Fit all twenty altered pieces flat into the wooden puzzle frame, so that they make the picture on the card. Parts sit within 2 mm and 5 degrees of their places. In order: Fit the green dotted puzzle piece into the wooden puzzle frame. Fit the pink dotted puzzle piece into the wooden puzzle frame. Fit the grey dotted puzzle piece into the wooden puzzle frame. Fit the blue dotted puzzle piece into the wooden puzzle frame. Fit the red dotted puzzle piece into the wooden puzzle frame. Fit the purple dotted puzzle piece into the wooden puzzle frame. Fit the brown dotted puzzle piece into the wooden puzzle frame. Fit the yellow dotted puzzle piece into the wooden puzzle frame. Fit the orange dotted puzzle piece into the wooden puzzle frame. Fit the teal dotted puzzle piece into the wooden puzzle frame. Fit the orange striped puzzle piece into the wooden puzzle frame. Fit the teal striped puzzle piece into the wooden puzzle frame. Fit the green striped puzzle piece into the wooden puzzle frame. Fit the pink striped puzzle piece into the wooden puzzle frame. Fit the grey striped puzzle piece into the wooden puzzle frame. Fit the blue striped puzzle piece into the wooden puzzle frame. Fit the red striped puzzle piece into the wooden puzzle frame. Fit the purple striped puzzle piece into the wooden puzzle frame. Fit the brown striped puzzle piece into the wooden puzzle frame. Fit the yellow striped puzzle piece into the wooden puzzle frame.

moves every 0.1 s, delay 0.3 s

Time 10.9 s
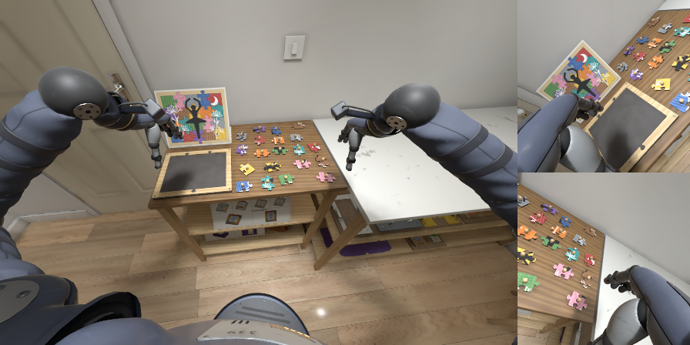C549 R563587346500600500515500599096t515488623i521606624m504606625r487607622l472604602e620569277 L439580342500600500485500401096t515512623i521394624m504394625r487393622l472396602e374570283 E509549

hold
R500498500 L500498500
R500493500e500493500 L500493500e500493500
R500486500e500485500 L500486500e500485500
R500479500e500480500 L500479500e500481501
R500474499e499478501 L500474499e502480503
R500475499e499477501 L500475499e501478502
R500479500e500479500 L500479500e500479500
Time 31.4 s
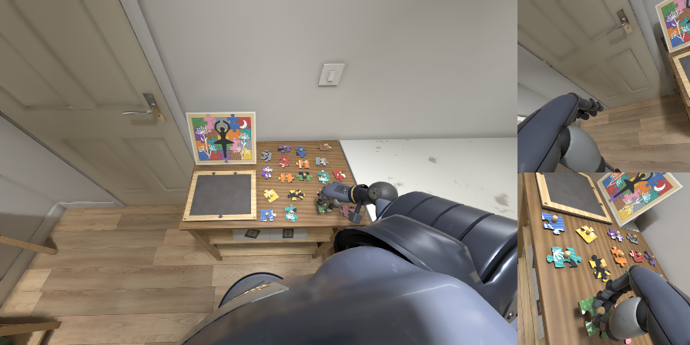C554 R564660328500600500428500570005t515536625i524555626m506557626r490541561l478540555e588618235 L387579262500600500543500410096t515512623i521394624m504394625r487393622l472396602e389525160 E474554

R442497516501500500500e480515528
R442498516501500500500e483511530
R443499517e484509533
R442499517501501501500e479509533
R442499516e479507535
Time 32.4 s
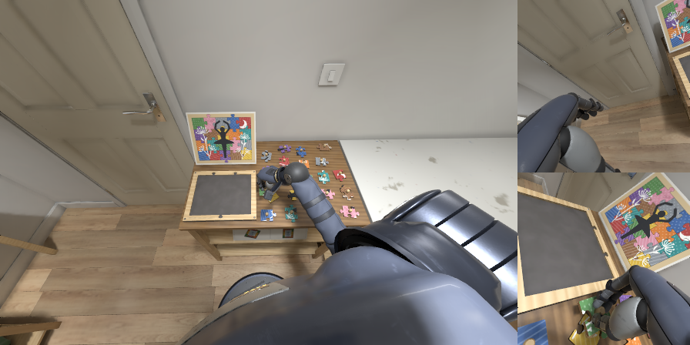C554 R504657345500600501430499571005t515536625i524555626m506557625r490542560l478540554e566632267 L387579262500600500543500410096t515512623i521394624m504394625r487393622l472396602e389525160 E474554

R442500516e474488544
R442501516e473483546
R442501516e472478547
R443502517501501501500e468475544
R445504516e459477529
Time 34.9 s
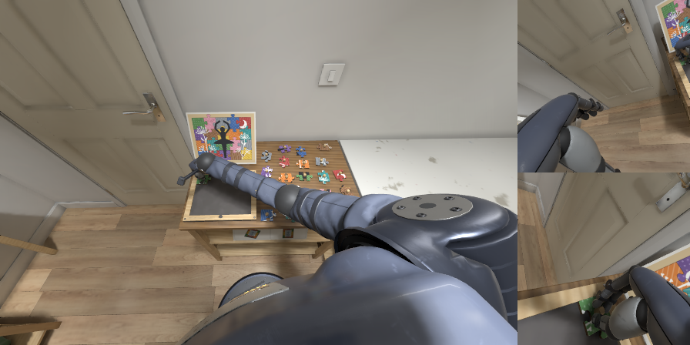C554 R435667365500600504430497572005t516536625i525555626m507557625r490542560l479541554e523615308 L387579262500600500543500410096t515512623i521394624m504394625r487393622l472396602e389525160 E474554

R500499500t500502500i500499500m500499500
Rt500499500i500501500m500501500
Rt500498500i500502500m501502500
Rt500497500i500504500m500503500
R500498500t500496500i500504500m500504500
R500490500t500494500i500508500m500506500r500500502l500500502
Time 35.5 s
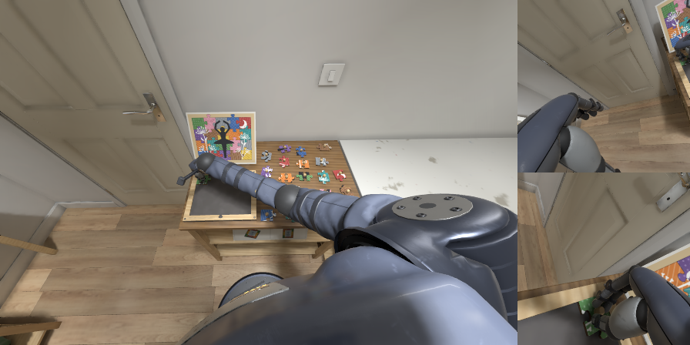C554 R435667365500600503430498572007t516535625i525556626m506558626r490542560l479541554e523614308 L387579262500600500543500410096t515512623i521394624m504394625r487393622l472396602e389525160 E474554

R502482500i499506500r500499504
R509484498m500503500r500499505
R519490495r500499503l500500502
R535492491500499500500r500500502
R549491489499498500500
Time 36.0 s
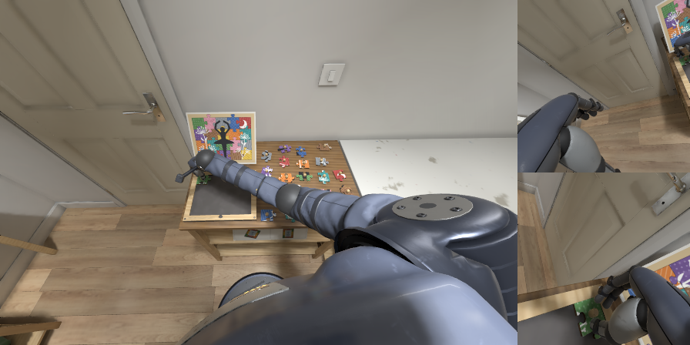C554 R436662365500600504430497572021t515528625i524564626m507565626r490541563l478540556e524614309 L387579262500600500543500410096t515512623i521394624m504394625r487393622l472396602e389525160 E474554

R557492487499497500500r500500501l500500501
R558494486e559506494
R558497486499498499500
R558497486499498499500t500501500l501499501
R558498486499497500500
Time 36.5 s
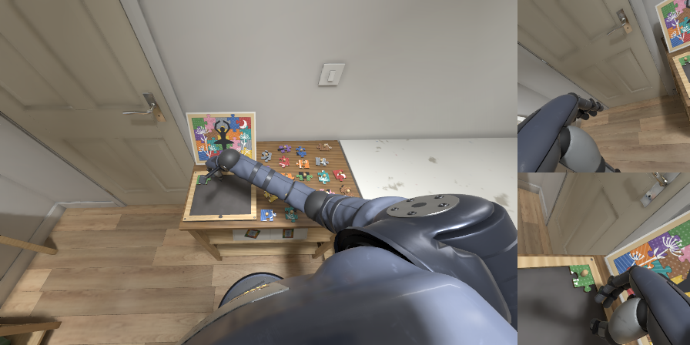C554 R459658359500600503428497570022t515528625i524565626m507565626r490540566l478540558e545620306 L387579262500600500543500410096t515512623i521394624m504394625r487393622l472396602e389525160 E474554

R559500486
R559501486499498500500
R558501486499498499500
R558500486499497499500
R558500486
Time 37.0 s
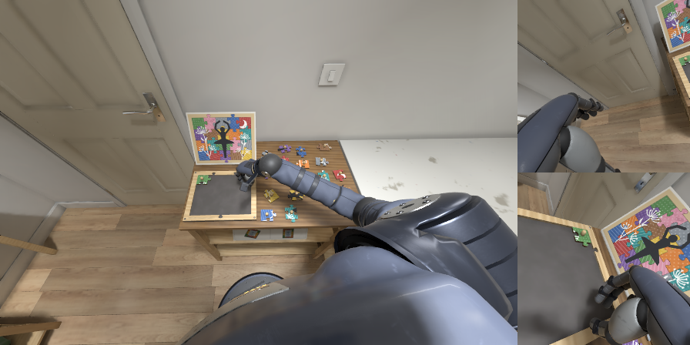C554 R490657351500600503426498567021t515529625i524565626m507565626r490540566l479539559e577618300 L387579262500600500543500410096t515512623i521394624m504394625r487393622l472396602e389525160 E474554

R558501486499498500500
R558502486499498500500
R558501487499498500500
R556501488499498500500e534427502
R543501490e521436508
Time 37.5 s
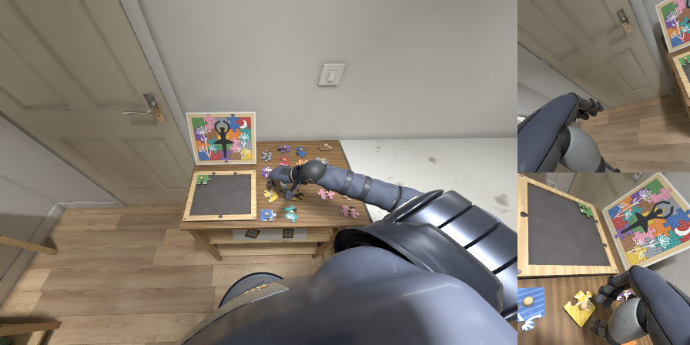C554 R522657344500600502423499564021t515529625i524565626m507565626r490540566l479539559e608600291 L387579262500600500543500410096t515512623i521394624m504394625r487393622l472396602e389525160 E474554

R529501492499499499500e510455508
R523501493499499499500e506472501
R522501494500499500500e505481495
R524501493500499500500e507488486
R528502493e510499471
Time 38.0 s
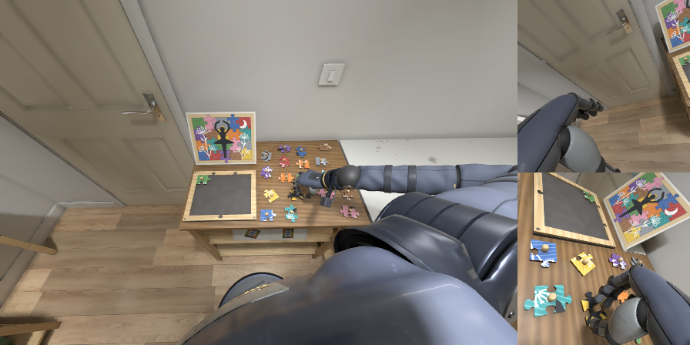C554 R545657338500600501421499562021t515529625i524565626m507565626r490540566l479539559e624568291 L387579262500600500543500410096t515512623i521394624m504394625r487393622l472396602e389525160 E474554

R532502493500499499500e509512458
R532502493e507518452
R536503491499498499500e503520450
R546505489499497500500e499523442
R554507487e492529440
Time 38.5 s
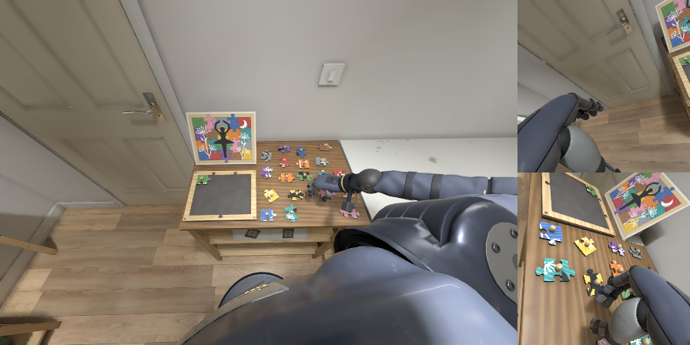C554 R560658335500600501420499561021t515529625i524565626m507565626r490540566l479539559e628564279 L387579262500600500543500410096t515512623i521394624m504394625r487393622l472396602e389525160 E474554

R556509486500498500500e485534445
R549510487500497500500e482533460
R535509491e484526477
R521506496e490516489
R509503499e496507496
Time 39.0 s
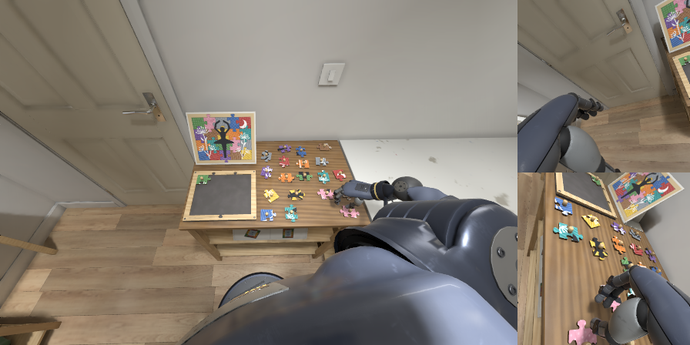C554 R586661328499600501419499558021t515529625i524565626m507565626r490540566l479539559e625579249 L387579262500600500543500410096t515512623i521394624m504394625r487393622l472396602e389525160 E474554

Re499502500
hold
hold
R501508499e495510499
R501515499t500506500i500494500m500495500e489519498
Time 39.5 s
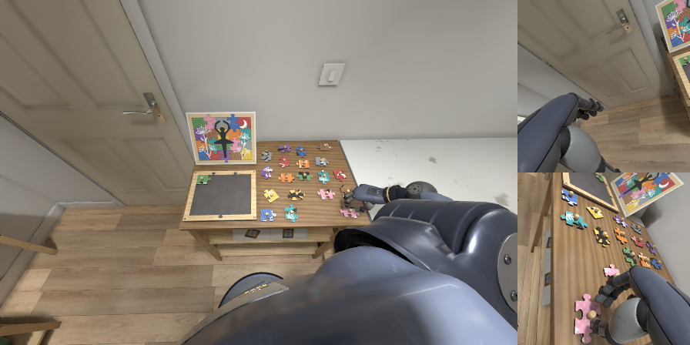C554 R594664326499600500418499557021t515529625i524565626m507565626r490540566l479539559e620587242 L387579262500600500543500410096t515512623i521394624m504394625r487393622l472396602e389525160 E474554

R500515499i500493500m500494500e491516499
R500510500t500506499i500493499m500494499e495509501
R500506500t500506499i500492499m500494499
Rm500495500
Rt500501500i499500500m499500500
